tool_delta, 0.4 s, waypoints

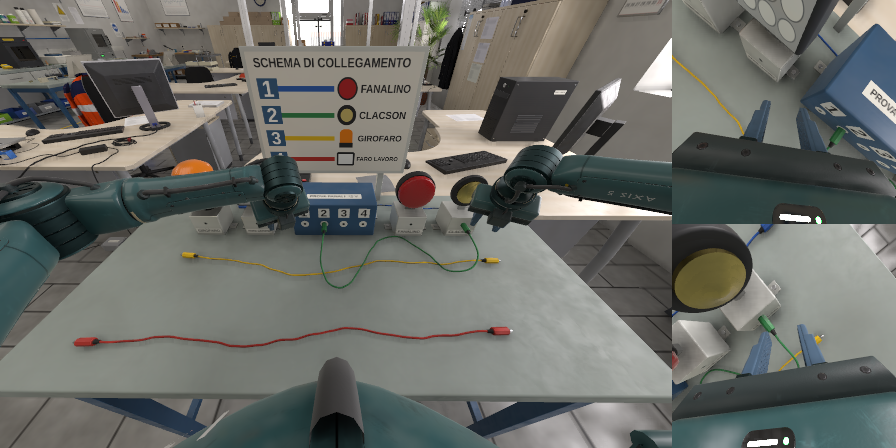R 367 354 422, 22 89 40, 88 0 -47, 38. L -138 356 429, -23 84 49, 89 -2 46, 38. Base. Head 0 40. Camera 448, 0 64 77, 100 0 0

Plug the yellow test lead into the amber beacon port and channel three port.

R489517498475500546500 L526404523528497455500 B500500500
